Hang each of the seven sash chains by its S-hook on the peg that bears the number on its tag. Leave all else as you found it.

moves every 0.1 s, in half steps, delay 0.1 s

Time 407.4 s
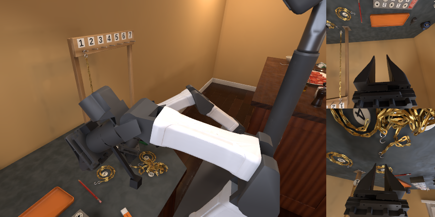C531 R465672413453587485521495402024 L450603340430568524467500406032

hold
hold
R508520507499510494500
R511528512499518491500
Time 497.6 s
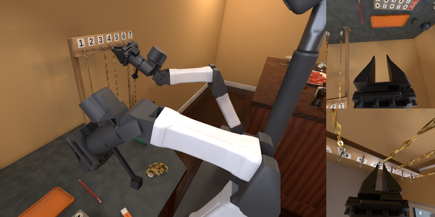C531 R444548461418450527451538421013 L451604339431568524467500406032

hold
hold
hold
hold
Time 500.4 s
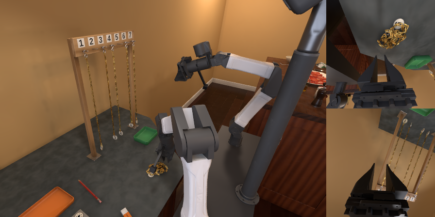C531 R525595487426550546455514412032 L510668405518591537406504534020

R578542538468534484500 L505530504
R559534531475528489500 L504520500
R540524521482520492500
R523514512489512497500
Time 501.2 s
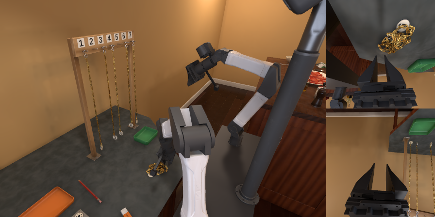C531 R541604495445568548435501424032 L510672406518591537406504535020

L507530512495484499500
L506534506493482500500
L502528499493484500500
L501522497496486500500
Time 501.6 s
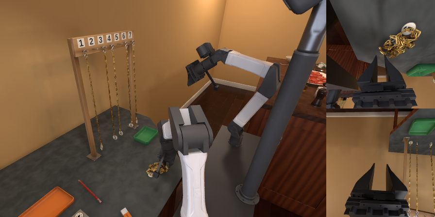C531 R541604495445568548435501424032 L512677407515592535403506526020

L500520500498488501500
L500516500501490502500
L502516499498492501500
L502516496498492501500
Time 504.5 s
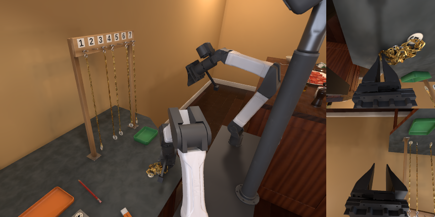C531 R541604495445568548435501424032 L511681407510593536401505514006

hold
hold
hold
hold
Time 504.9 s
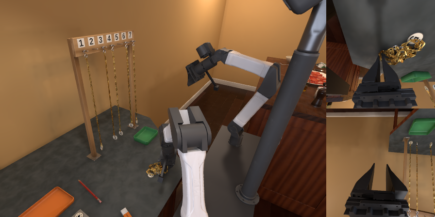C531 R541604495445568548435501424032 L511681407510593536401505514006

hold
hold
hold
hold
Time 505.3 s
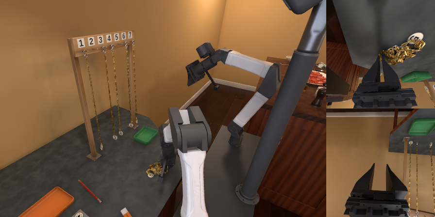C531 R541604495445568548435501424032 L511681407510593536401505514006

hold
hold
hold
hold
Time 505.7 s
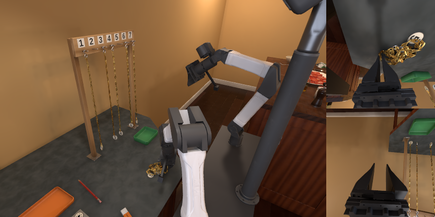C531 R541604495445568548435501424032 L511681407510593536401505514006

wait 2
L503508494
L500500493
L496482493500498500500
L493462495503496501500
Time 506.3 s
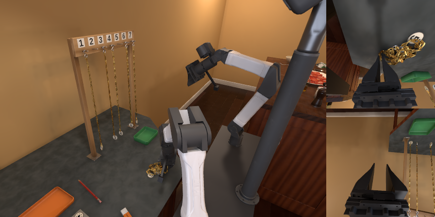C531 R541604495445568548435501424032 L511681407510593536401505513006

L479438500511492503500
L465424504519488505500
L456416504525484507500
L451416503526482508500
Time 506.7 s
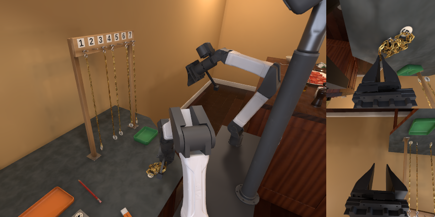C531 R541604495445568548435501424032 L507671407506590542400503509006

L449418499524482509500
L449418499524482509500
L451414498527484510500
L456412500527484510500
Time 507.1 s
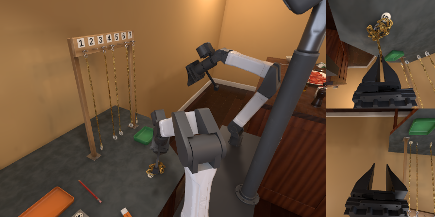C531 R541604495445568548435501424032 L496653408494581559400496496006

L463406500527486510500
L473404502527490510500
L480400502528492512500
L485396502529492514500
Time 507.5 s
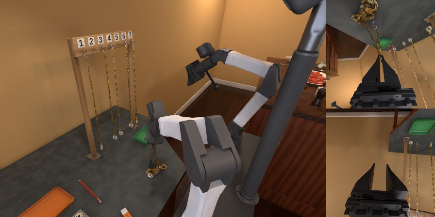C531 R541604495445568548435501424032 L490636408485569571401492487006

L489390502530494513500
L492390502529494511500
L491392501529494511500
L491392501529494511500
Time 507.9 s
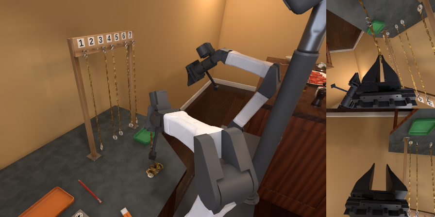C531 R541604495445568548435501424032 L489617408477553582403488481006

L493394500529494511500
L494392501530494513500
L494390501530496513500
L491388501530496513500
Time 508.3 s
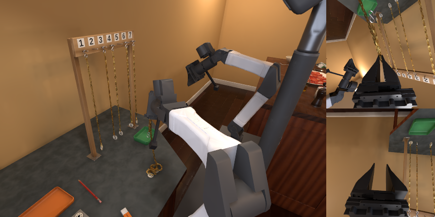C531 R541604495445568548435501424032 L488600408472538588404486476006

L494386501532496512500
L496388500532496512500
L497398499529496511500
L496410498526496508500
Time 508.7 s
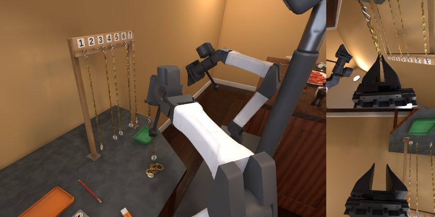C531 R541604495445568548435501424032 L487579408468517593406485471006

L496432498518496508500
L500452500513498506500
L499470498
hold
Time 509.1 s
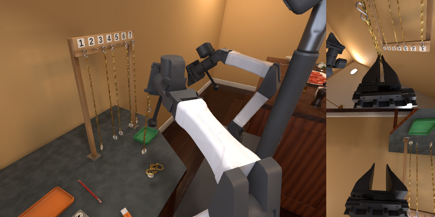C531 R541604495445568548435501424032 L486569408466508594407484467006

L500482500505500501500
hold
hold
hold
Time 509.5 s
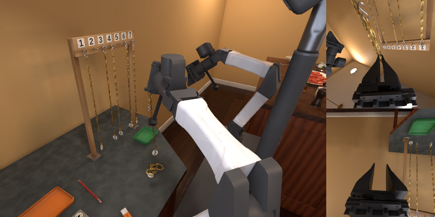C531 R541604495445568548435501424032 L486569408466507594407485467006

hold
hold
hold
hold
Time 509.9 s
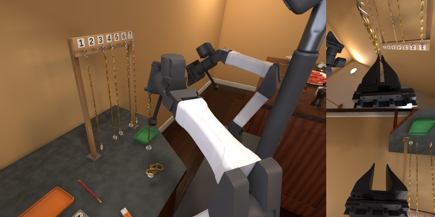C531 R541604495445568548435501424032 L486569408466507594407485467006

hold
hold
hold
hold
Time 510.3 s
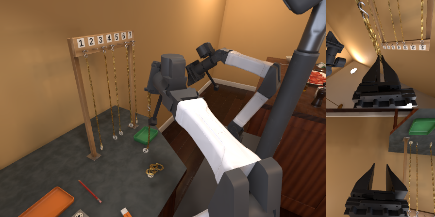C531 R541604495445568548435501424032 L486569408466507594407485467006

hold
hold
hold
hold
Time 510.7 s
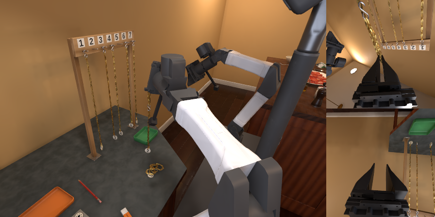C531 R541604495445568548435501424032 L486569408466507594407485467006

hold
hold
hold
hold
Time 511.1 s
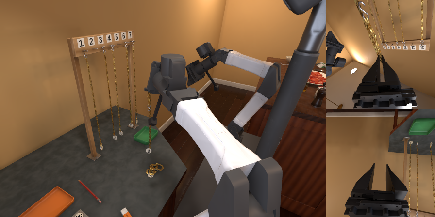C531 R541604495445568548435501424032 L486569408466507594407485467006

hold
hold
hold
hold
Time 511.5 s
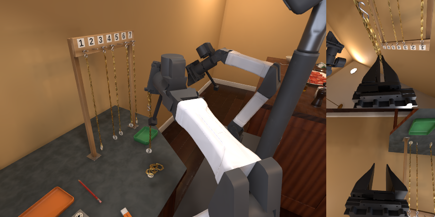C531 R541604495445568548435501424032 L486569408466507594407485467006

hold
hold
hold
hold
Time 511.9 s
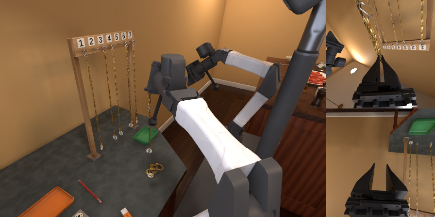C531 R541604495445568548435501424032 L486569408466507594407485467006

hold
hold
hold
hold
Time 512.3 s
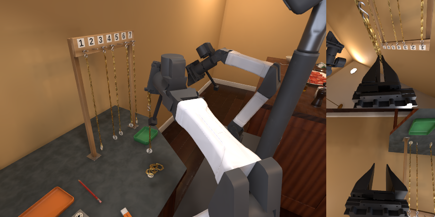C531 R541604495445568548435501424032 L486569408466507594407485467006

hold
hold
L500490504
L499498510503500498500
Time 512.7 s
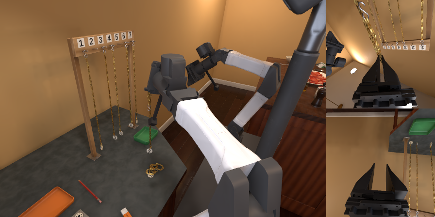C531 R541604495445568548435501424032 L486569408466507594407485467006

L497512518503498494500
L495526528502496492500
L495536535501496490500
L495540540500496488500
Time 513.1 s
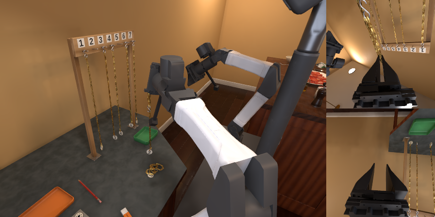C531 R541604495445568548435501424032 L486573412465508593407489466006

L496542541499496487500
L496542541500496488500
L495540540502496487500
L495542540502496487500
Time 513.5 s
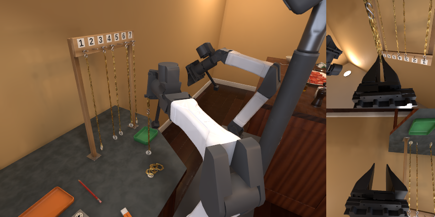C531 R541604495445568548435501424032 L485581418463513592407496464006

L495542540500496488500
L495546540498496489500
L492552535496496489500
L491556528491496489500
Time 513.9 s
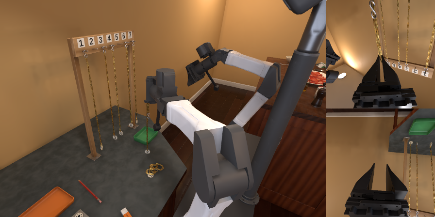C531 R541604495445568548435501424032 L484591427462518591408504461006

L487562517488498491500
L476562507484498493500
L464558493484500496500
L449558479484498496500
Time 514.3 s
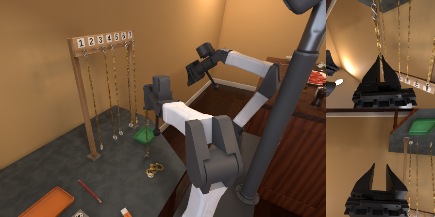C531 R541604495445568548435501424032 L482603429462528588409505459006

L434556466484498496500
L429556460484500496500
L425556458484500493500
L425556458486500492500
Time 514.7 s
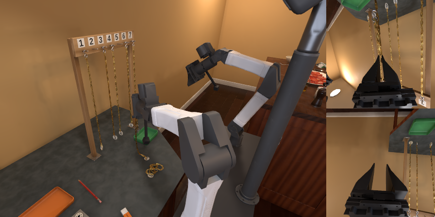C531 R541604495445568548435501424032 L470614424462539584409503458006

L425554458486500492500
L423552459488500491500
L426548460491500492500
L433548460492500491500
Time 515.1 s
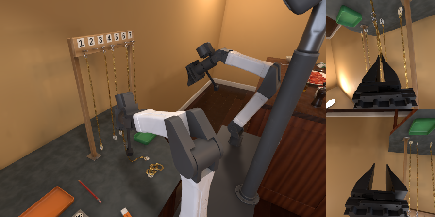C531 R541604495445568548435501424032 L453627414465551579410505457006

L454550460492502491500
L477554460491502492500
L505558460488500491500
L526562462486500492500
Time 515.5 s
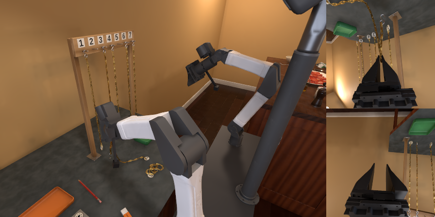C531 R541604495445568548435501424032 L446636407468557576410507457006

L540566461483500491500
L543564459484500493500
L544558461485500495500
L545556462484502496500
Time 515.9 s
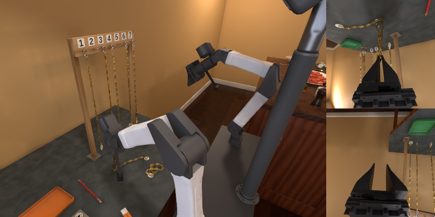C531 R541604495445568548435501424032 L454651398473568568411508456006

L544554461484502496500
L542556457485502495500
L540556454485500495500
L540556454485500495500
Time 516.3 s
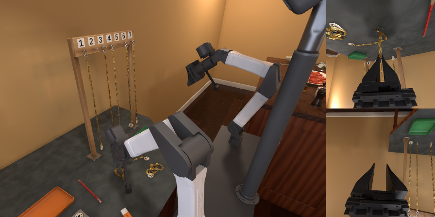C531 R541604495445568548435501424032 L461661391476576561411507456006

L539554452486500496500
L539552452486502496500
L541550451486502496500
L538544453488502495500
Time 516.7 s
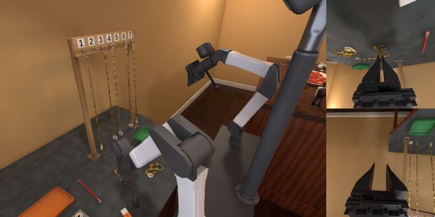C531 R541604495445568548435501424032 L470672381479582553411506455006

L538536453491500496500
L537524456495502499500
L534514459497502499500
L529508462497500499500
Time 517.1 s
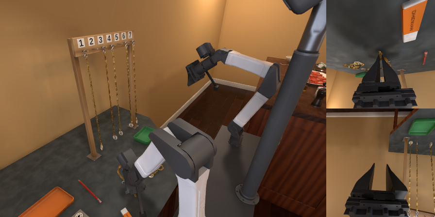C531 R541604495445568548435501424032 L477680372482586547411506456006

L525508467
L522508474
hold
hold
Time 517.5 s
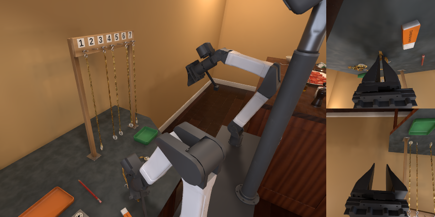C531 R541604495445568548435501424032 L480680368481586548410505456006

L511508487
hold
hold
hold
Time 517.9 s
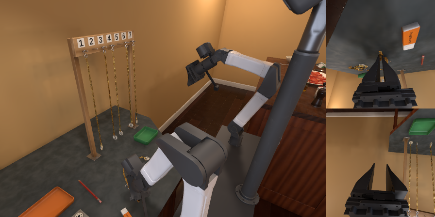C531 R541604495445568548435501424032 L481680367481586548410505456006

hold
hold
L507502489
L506492490498500497500
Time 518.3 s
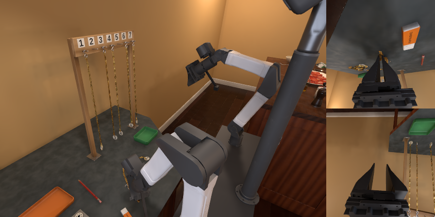C531 R541604495445568548435501424032 L481680367481586548410505456006

L496476493502500499500
L484458500507500500500
L468442509511500503500
L459436512514502504500
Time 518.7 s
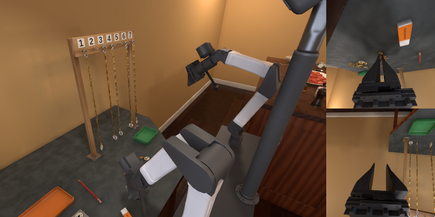C531 R541604495445568548435501424032 L478673367481584550411507456006

L452432514515504503500
L450432513515504503500
L446432515515506505500
L446434515515506505500
